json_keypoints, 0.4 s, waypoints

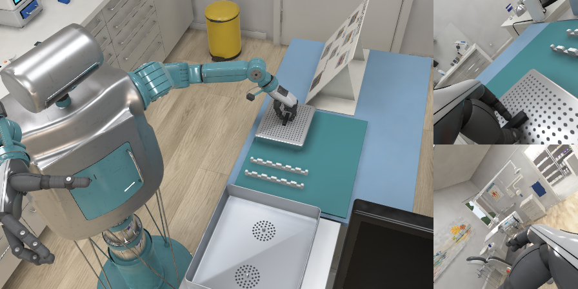R 510 -152 706, 83 55 -10, 54 -84 -11, 96, tips 15 -12 123, 21 106 124, 4 106 125. L 156 678 63, 3 3 -100, -85 -52 -5, 9, tips 15 -30 124, 15 -63 126, 6 -45 64. Base. Camera 947 -158 1233, -55 36 -75, 63 77 -9
{"right": {"points": [409.9, -217.6, 718.1, 478.3, -103.4, 711.7, 540.7, -200.4, 699.4], "thumb": [15.0, -12.0, 123.1], "index": [21.2, 105.6, 124.3], "middle": [4.0, 106.3, 125.3]}, "left": {"points": [151.8, 673.9, 183.4, 143.8, 670.2, 62.8, 168.2, 684.9, 64.1], "thumb": [14.9, -30.1, 123.9], "index": [15.2, -62.5, 125.6], "middle": [6.4, -44.8, 64.2]}, "base": [0.0, 0.0, 0.000]}

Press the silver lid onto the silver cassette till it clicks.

{"right": {"points": [409.9, -217.6, 718.2, 478.2, -103.3, 711.7, 540.8, -200.3, 699.4]}, "left": {"points": [152.6, 673.8, 190.4, 139.6, 667.6, 69.7, 172.4, 687.5, 71.3], "thumb": [15.3, -20.5, 124.9], "index": [15.0, -69.1, 125.7], "middle": [6.4, -43.4, 72.5]}, "base": [0.3, -0.5, -0.001]}
